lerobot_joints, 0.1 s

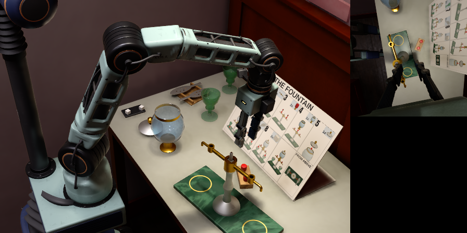R joints 44 17 33 94 -4 75 -116, 468 -108 279, -4 10 -99, 96 27 -1, 41. Torso joints 282. Base. Camera -152 -1002 1222, 32 71 -63, 91 -41 0
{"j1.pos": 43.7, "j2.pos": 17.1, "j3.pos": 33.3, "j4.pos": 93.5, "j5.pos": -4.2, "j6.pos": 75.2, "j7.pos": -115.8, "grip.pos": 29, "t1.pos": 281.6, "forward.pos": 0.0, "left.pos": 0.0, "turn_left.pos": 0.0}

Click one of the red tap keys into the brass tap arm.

{"j1.pos": 40.5, "j2.pos": 21.2, "j3.pos": 35.1, "j4.pos": 95.0, "j5.pos": -9.6, "j6.pos": 69.1, "j7.pos": -108.7, "grip.pos": 26, "t1.pos": 281.8, "forward.pos": 0.0, "left.pos": 0.0, "turn_left.pos": 0.0}
